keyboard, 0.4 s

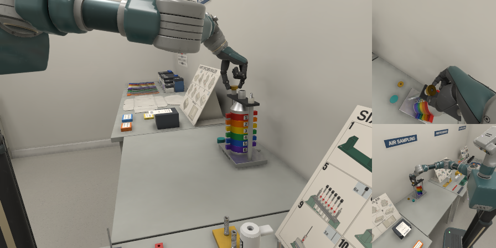R 163 146 863, 0 100 0, 98 0 19, 17, tips 14 25 124, 15 69 125, 7 45 71, -10 40 63, -22 40 57. Base. Camera 388, -2 31 95, 100 5 0

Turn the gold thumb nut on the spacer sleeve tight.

> x7 thumb -18 9 0 index 16 -8 0
